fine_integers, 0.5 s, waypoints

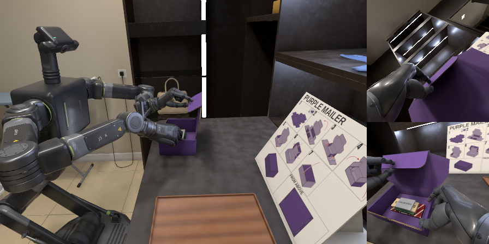R 537 -115 82, 1 71 -71, 100 -1 0, 33, tips 15 14 125, 15 80 125, 6 44 74, -10 41 66, -22 39 60. L 604 21 178, 95 -1 -31, -30 20 -93, 0, tips 17 -42 125, 18 -65 128, 7 -45 63, -10 -43 56, -22 -42 51. Base. Camera 664 -920 484, -9 92 -39, 100 8 -4
53695,-11484,8226,-17719,-17485,-7384,3319,1483,1361,12466,1504,7985,12546,638,4374,7419,-979,4052,6614,-2153,3896,5986,60424,2071,17840,-12571,15531,-9209,0,1729,-4167,12467,1764,-6453,12774,650,-4495,6291,-1014,-4325,5555,-2195,-4174,5103,0,0,0

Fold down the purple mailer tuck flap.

53738,-11638,7728,-17741,-17534,-7328,3664,702,1078,12429,1464,8084,12546,560,4373,7376,-1061,4052,6618,-2104,3914,5837,58877,1910,17108,-12706,15974,-8978,0,1654,-3963,12509,1524,-6665,12790,647,-4499,6286,-1027,-4355,5529,-2134,-4107,5119,-7,-4,-3
